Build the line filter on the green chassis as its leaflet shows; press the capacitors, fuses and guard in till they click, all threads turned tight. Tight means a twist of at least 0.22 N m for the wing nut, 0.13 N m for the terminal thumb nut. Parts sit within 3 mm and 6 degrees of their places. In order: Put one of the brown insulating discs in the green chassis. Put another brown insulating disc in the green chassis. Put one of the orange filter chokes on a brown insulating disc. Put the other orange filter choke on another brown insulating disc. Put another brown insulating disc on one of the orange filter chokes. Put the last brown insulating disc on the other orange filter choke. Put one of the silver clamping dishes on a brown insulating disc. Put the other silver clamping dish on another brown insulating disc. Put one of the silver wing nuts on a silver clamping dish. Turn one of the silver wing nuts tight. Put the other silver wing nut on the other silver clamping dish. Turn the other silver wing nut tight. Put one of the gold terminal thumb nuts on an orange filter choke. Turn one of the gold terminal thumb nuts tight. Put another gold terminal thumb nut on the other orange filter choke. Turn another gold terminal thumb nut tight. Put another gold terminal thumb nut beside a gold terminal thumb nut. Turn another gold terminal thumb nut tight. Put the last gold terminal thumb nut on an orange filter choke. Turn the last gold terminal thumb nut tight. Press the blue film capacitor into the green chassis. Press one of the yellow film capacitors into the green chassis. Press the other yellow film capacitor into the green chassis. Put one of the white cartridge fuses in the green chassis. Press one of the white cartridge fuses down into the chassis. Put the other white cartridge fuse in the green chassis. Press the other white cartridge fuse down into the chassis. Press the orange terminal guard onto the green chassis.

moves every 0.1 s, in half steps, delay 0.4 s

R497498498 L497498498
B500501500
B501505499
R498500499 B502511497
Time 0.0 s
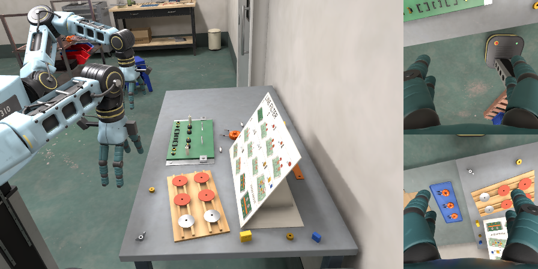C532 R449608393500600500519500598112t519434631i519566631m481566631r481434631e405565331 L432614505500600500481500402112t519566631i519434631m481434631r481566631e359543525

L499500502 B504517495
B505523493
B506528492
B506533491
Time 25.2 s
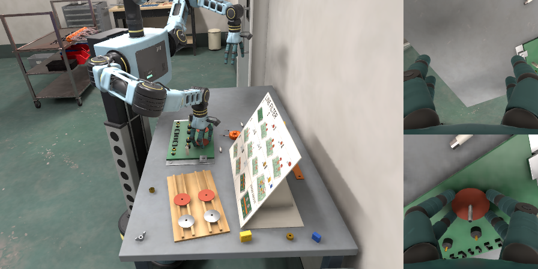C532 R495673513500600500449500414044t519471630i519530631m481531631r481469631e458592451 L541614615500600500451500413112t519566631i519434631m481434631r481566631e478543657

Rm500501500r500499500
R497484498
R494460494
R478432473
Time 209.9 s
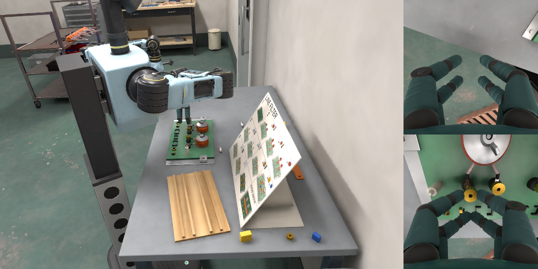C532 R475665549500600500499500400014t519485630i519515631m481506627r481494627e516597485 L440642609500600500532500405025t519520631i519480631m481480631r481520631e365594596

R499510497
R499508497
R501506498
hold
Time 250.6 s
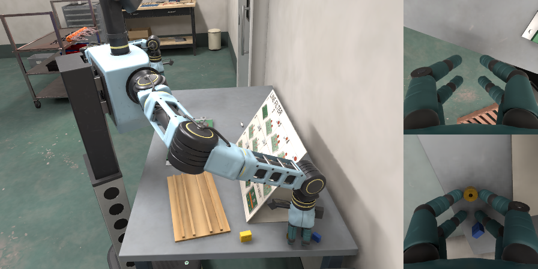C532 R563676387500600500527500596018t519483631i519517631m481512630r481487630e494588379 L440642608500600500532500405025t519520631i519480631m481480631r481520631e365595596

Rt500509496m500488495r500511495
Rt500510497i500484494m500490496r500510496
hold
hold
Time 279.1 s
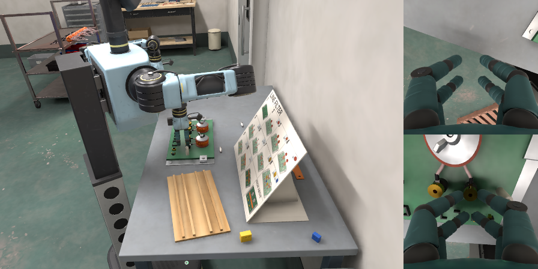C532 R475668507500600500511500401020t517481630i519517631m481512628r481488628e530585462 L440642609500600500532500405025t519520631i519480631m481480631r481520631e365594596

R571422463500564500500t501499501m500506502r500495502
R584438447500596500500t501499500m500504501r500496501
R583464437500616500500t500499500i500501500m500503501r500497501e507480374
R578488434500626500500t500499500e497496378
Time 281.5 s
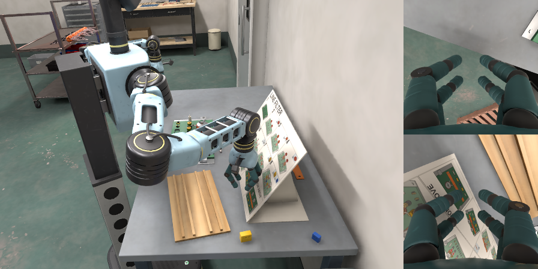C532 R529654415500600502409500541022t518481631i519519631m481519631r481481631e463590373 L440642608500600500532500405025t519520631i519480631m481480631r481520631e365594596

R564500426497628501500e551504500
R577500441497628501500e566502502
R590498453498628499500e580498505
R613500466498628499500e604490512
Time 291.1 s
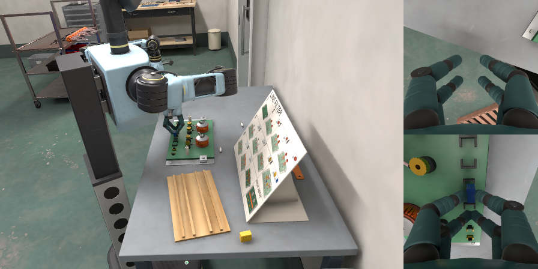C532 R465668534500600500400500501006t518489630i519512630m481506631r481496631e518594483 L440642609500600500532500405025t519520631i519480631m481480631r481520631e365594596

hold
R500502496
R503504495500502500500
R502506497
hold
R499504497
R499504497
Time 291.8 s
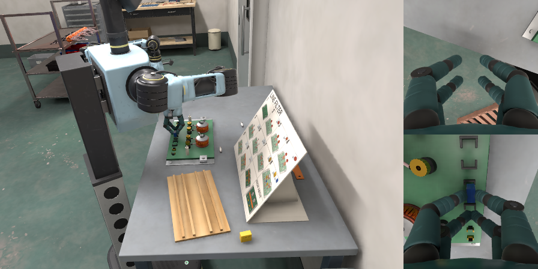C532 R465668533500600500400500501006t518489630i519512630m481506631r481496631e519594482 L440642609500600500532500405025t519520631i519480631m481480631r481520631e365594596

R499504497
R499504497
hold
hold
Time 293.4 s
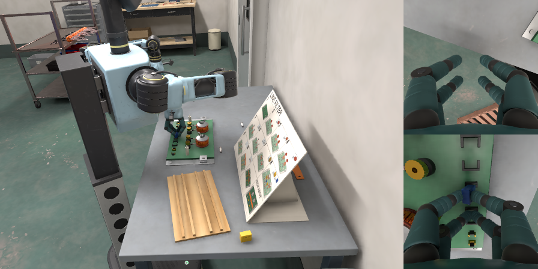C532 R465671534500600500400500502006t518485631i519506627m481506631r481496631e518595483 L440642609500600500532500405025t519520631i519480631m481480631r481520631e365594596

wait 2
R498508496
R498498496
R498488496
R498480496
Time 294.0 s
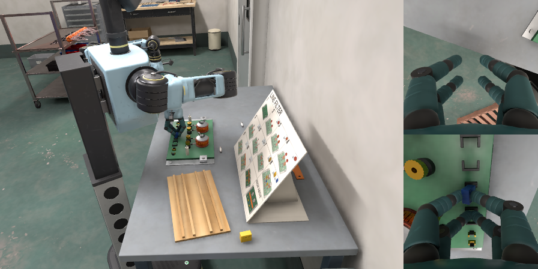C532 R465671534500600500400500502006t518485631i519506626m481506631r481496631e518595483 L440642608500600500532500405025t519520631i519480631m481480631r481520631e365594596

Ri500484493
R499490495t500514494i500480489
R499496497
R499498497i500478488
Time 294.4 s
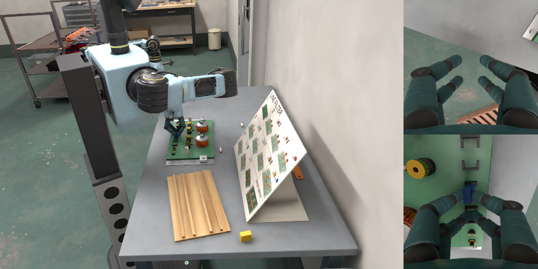C532 R465669534500600500400500502006t518487631i519509629m481506631r481496631e518595482 L440643609500600500532500405025t519520631i519480631m481480631r481520631e365594596

hold
R499496497
R501476498
R510454499
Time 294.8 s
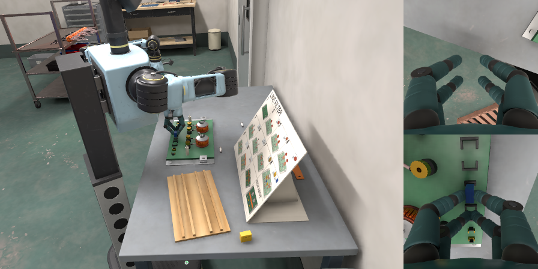C532 R465668533500600500400500502006t518488631i519510630m481506631r481496631e519594482 L440642609500600500532500405025t519520631i519480631m481480631r481520631e365594596

R541430505
R577422515
R618440525t500512495
R644466531
R659488533i500478487
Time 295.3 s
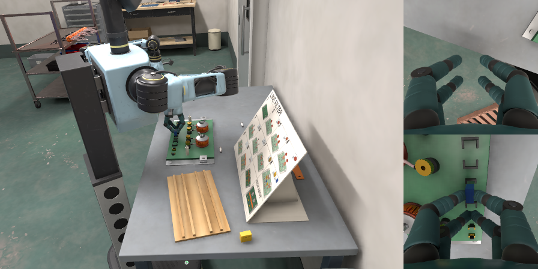C532 R466663534500600500400500502006t518488631i519510630m481506631r481496631e520591481 L440642609500600500532500405025t519520631i519480631m481480631r481520631e365594596

R664498533
R660514531
R649532530
R615562521
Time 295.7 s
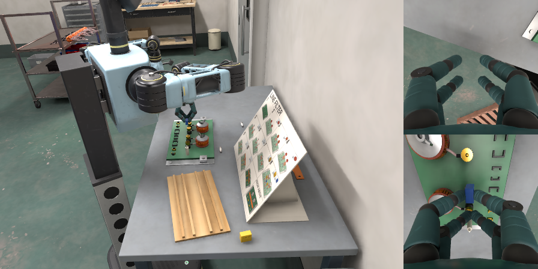C532 R486654538500600500400500502006t518487631i519510630m481506631r481496631e526587473 L440642609500600500532500405025t519520631i519480631m481480631r481520631e365594596

R574582513
R535580504
R512560500
R501534498
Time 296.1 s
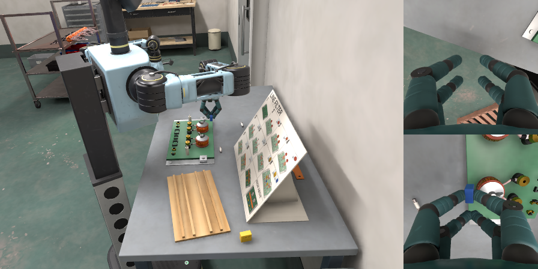C532 R513657544499600500400499502006t518487631i519509629m481506631r481496631e527589470 L440642609500600500532500405025t519520631i519480631m481480631r481520631e365594596

Rt500512496i500477486
hold
hold
R499500497
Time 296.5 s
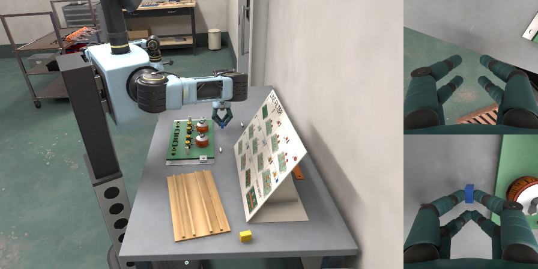C532 R520669545500600500400500502006t518487631i519509629m481506631r481496631e525594471 L440642609500600500532500405025t519520631i519480631m481480631r481520631e365594596

R499502497
R499508497
R499516497
R499518497
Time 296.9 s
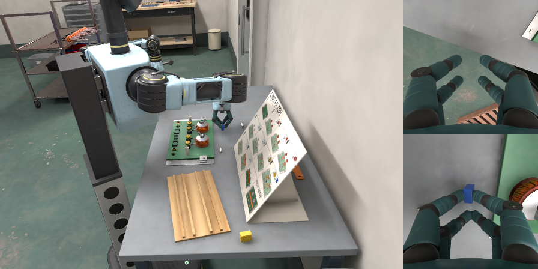C532 R519670545500600500400500502006t518486632i519508628m481506631r481496631e525595471 L440642609500600500532500405025t519520631i519480631m481480631r481520631e365594596

R499514497
R499508497
R499506497t500511496i500483491m500484491r500517491
Rt500504499i500494498m500494498r500506498
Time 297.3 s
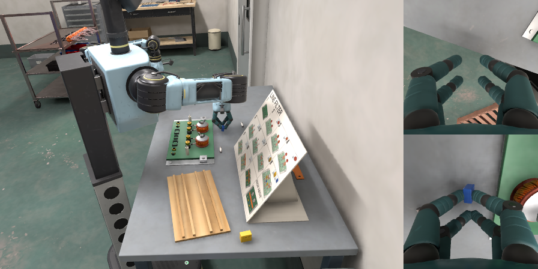C532 R519672545500600500400500502006t518486632i519508628m481506631r481496631e525596472 L440642609500600500532500405025t519520631i519480631m481480631r481520631e365594596

Rt500499500i500501500m500501500r500499500
Rt500497500i500503500m500503500r500497500
Rt500495499i500505499m500505499r500495499
Rt500488499i500516501m500516500r500483500
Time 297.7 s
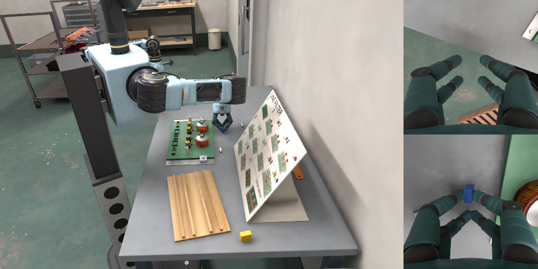C532 R519674545500600500400500502006t518486632i519508628m481506631r481495631e525597472 L440642609500600500532500405025t519520631i519480631m481480631r481520631e365594596

Rt500492499i500513502r500484500
Rt500497500i500508502
Ri500503501
hold
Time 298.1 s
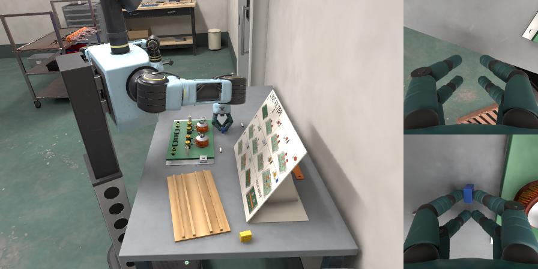C532 R519674545500600500400500502015t518481631i519512629m481510631r481491631e525597472 L440642609500600500532500405025t519520631i519480631m481480631r481520631e365594596

hold
hold
R499494497
R499488497t500505500i500496501m500495500r500505500
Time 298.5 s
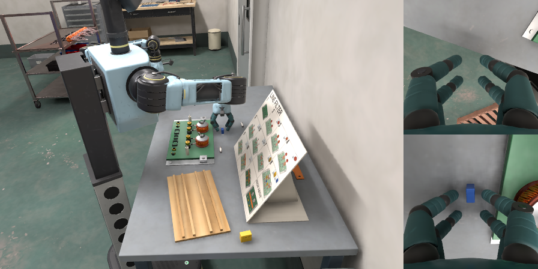C532 R519674545500600500400500502032t518476631i519523631m481524631r481476631e525597472 L440642609500600500532500405025t519520631i519480631m481480631r481520631e365594596

R499472497
R499456497t500502499i500498499m500497499r500503499e505472499
R501444498t500507498i500490497m500490497r500510497
R501444498t500501500i500499500m500499500r500501500
R501460498r500499501
R499478497
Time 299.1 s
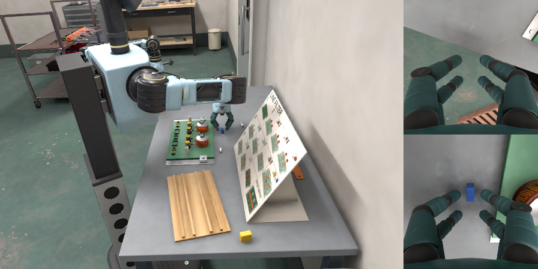C532 R519671545500600500400500502025t518480631i519521631m481520631r481480631e525595471 L440642609500600500532500405025t519520631i519480631m481480631r481520631e365594596

hold
hold
hold
R499516497500498500500
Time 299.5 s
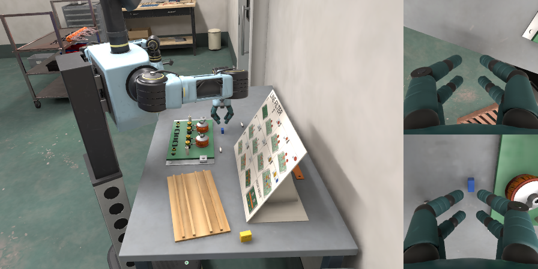C532 R520663546500600500400500502021t518481631i519518631m481518631r481482631e526590471 L440642609500600500532500405025t519520631i519480631m481480631r481520631e365594596

R498532499
R498548499500496500500
R498552499
R498546496
R498532496
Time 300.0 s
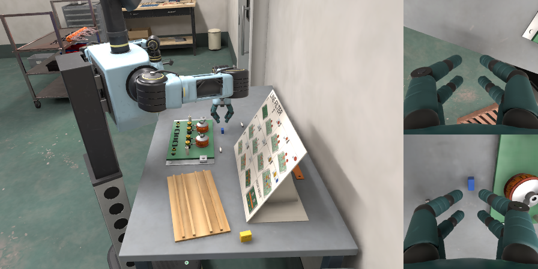C532 R520664545500600500400500502022t518481631i519519631m481519631r481481631e526591471 L440642609500600500532500405025t519520631i519480631m481480631r481520631e365594596

R499516497
R499506497
hold
Rt500505500i500495500m500495500r500505500
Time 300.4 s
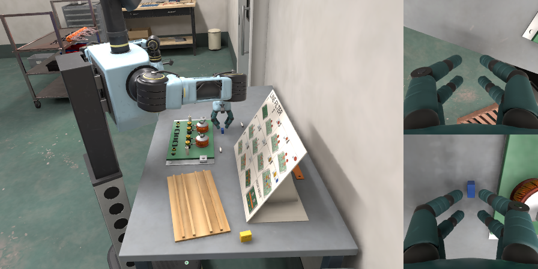C532 R519673546500600500400500500022t518481631i519519631m481519631r481481631e525595472 L440642609500600500532500405025t519520631i519480631m481480631r481520631e365594596

hold
Rt500505500i500495500m500495500r500505500
Rt500505500i500495500m500495500r500505500
Rt500505500i500495500m500495500r500505500
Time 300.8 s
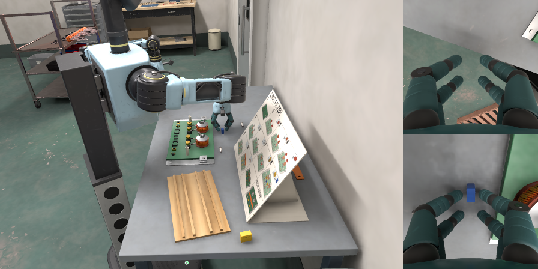C532 R519674546500600500400500500022t518481631i519519631m481519631r481482631e525596472 L440642609500600500532500405025t519520631i519480631m481480631r481520631e365594596

Rt500501500i500497500m500495500r500505500
Rt500499500i500500499m500495500r500505500
Ri500500499m500495500r500505500
Rt500503499i500497499m500499499r500501499
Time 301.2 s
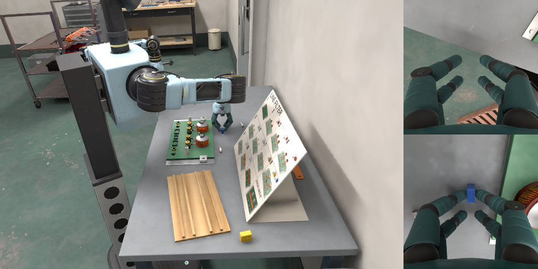C532 R519674546500600500400500500010t518488631i519513631m481512631r481488631e525596472 L440642609500600500532500405025t519520631i519480631m481480631r481520631e365594596

Rt500508497i500488496m500492496r500508496
Rt500513494i500480491m500484491r500516491
Rt500516493i500476488m500480488r500520488
Rm500481489r500519489
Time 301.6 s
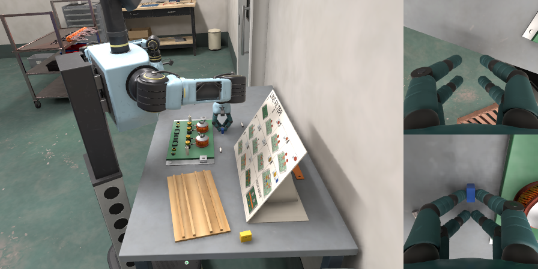C532 R519674546500600500400500500011t518487632i519514631m481507631r481493631e525596472 L440642609500600500532500405025t519520631i519480631m481480631r481520631e365594596

Rt500514493
hold
hold
R499474497
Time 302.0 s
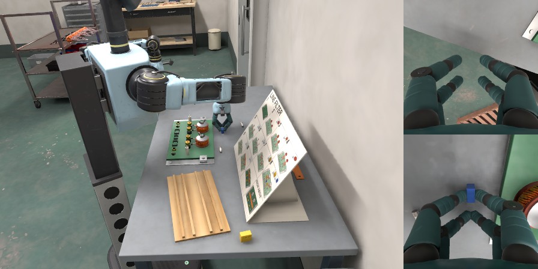C532 R519674546500600500400500500006t518489631i519512631m481505630r481495630e525596472 L440642609500600500532500405025t519520631i519480631m481480631r481520631e365594596

R495446497
R476408493
R448390486
R403406476
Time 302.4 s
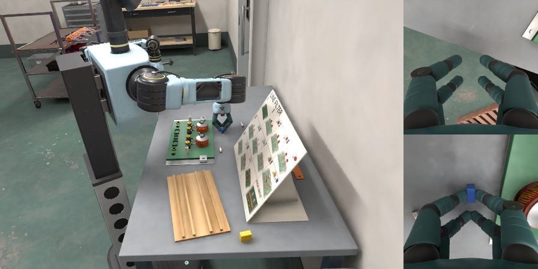C532 R519674546500600500400500500006t518489630i519512631m481505630r481495630e525595472 L440642609500600500532500405025t519520631i519480631m481480631r481520631e365594596

R367440466
R341474462
R333492460
R332504459499502502500
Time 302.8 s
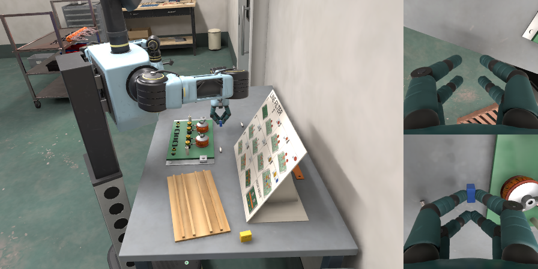C532 R514659545501600501400501500006t518489630i519512631m481505630r481495630e527587470 L440642609500600500532500405025t519520631i519480631m481480631r481520631e365594596

R336516459
R364544467
R400568474
R445572484
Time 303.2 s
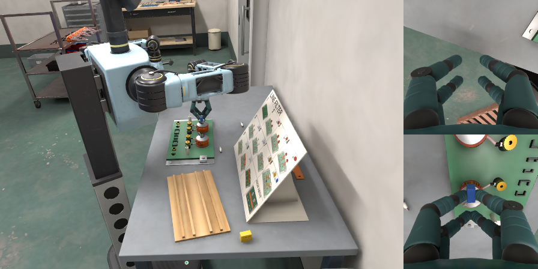C532 R489654539501600501400501500006t518490630i519512631m481505630r481495630e525586474 L440642609500600500532500405025t519520631i519480631m481480631r481520631e365594596

R476556490
R493532496
Rt500513494i500476487e498498503
hold
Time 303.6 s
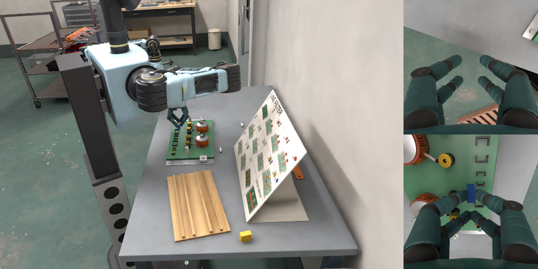C532 R467662534501600500400501501006t518490630i519512631m481505630r481495630e519592482 L440642609500600500532500405025t519520631i519480631m481480631r481520631e365594596

hold
hold
R499502497500502500500
R499504497
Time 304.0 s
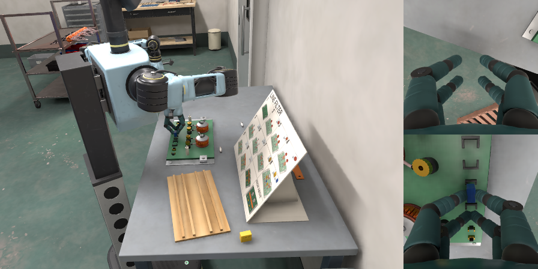C532 R465668533500600500400500501006t518489630i519512631m481505630r481495630e519593482 L440642609500600500532500405025t519520631i519480631m481480631r481520631e365594596

hold
R499504497
R499504497
R499506497
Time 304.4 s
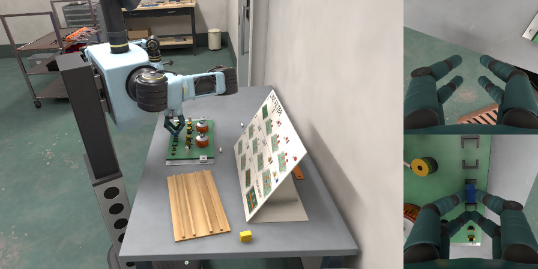C532 R465668534500600500400500502006t518489630i519512631m481505630r481495630e519593482 L440642609500600500532500405025t519520631i519480631m481480631r481520631e365594596

hold
R499504497
hold
hold
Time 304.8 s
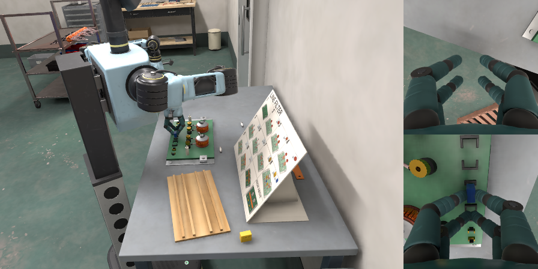C532 R465669534500600500400500502006t518489630i519512631m481505630r481495630e518593483 L440642609500600500532500405025t519520631i519480631m481480631r481520631e365594596

hold
R499506497
R499510497
R499514497
R499516497
R500516496
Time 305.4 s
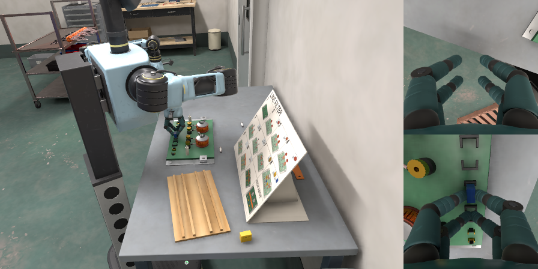C532 R465669534500600500400500502006t518489630i519511631m481505630r481495630e518594483 L440642609500600500532500405025t519520631i519480631m481480631r481520631e365594596

R500516496
hold
R499510497
hold
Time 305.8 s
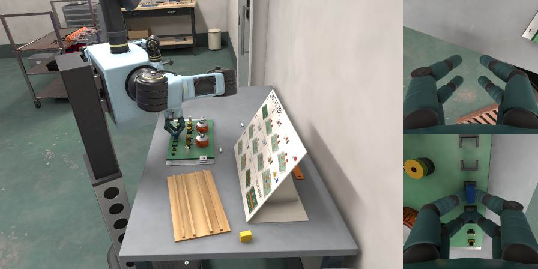C532 R465671534500600500400500502006t518489630i519511630m481505630r481495630e518594483 L440642609500600500532500405025t519520631i519480631m481480631r481520631e365593596

hold
R499504497t500510497i500482492m500486493r500514493
R499500497t500503499i500494498m500495498r500505498
R499498497t500499500i500501500m500501500r500499500
R500494496
R499470490t500498500i500502500m500502500r500498500
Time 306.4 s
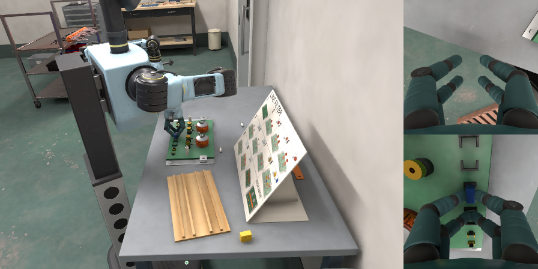C532 R465671534500600500400500502006t518489630i519511630m481505630r481495630e518595483 L440642609500600500532500405025t519520631i519480631m481480631r481520631e365594596

R501440482t500496500i500504500m500504500r500496500
R505396468500496500500t500491500i500509500m500512500r500488500
R514370453500488500500t500494500i500507500
R545378427500464500500m500509500r500491500
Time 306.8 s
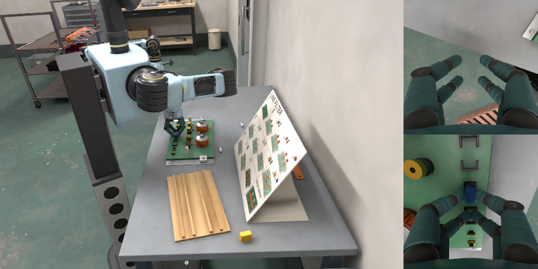C532 R465671534500600500400500502010t518487631i519513631m481507630r481493630e518594483 L440642609500600500532500405025t519520631i519480631m481480631r481520631e365594596

R578408402498438499500
R607450384498414499500m500503501r500497501
R623478377497402498500
R630494374496398500500
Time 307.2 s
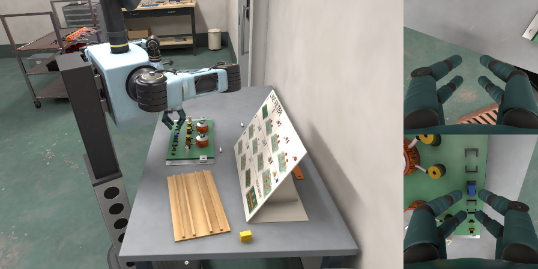C532 R466653528500600501400500498025t518479631i519520631m481517630r481483630e524584476 L440642609500600500532500405025t519520631i519480631m481480631r481520631e365594596

R630498374497396498500
R628498373497396498500
R625500370497398498500
R619500364497404498500
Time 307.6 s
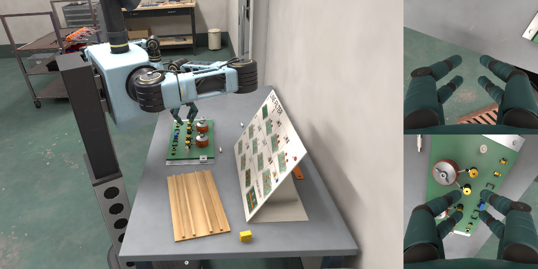C532 R485645510500600502413501452026t518479631i519521631m481521631r481479631e534580446 L440642609500600500532500405025t519520631i519480631m481480631r481520631e365594596

R614500358498408499500
R603500349498418499500
R590500342498426499500
R572500334498440496500
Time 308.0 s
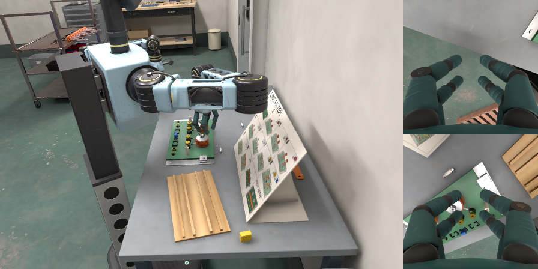C532 R506644489500600501455501410026t518479631i519521631m481521631r481479631e527580411 L440642609500600500532500405025t519520631i519480631m481480631r481520631e365594596

R555500328498454496500
R533500322497470498500e337526418
R516500319e335530440
R502502318497492501500
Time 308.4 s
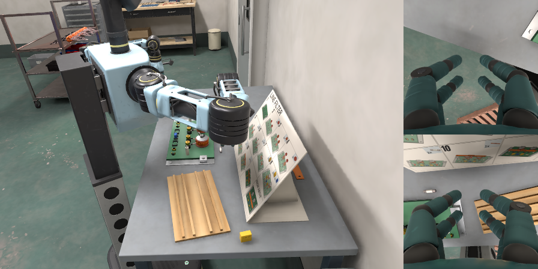C532 R524644464499600501501501400026t518479631i519521631m481521631r481479631e506583386 L440642608500600500532500405025t519520631i519480631m481480631r481520631e365594596

R492502319
R481502319
R472508323e368506504
R462542343e389508511
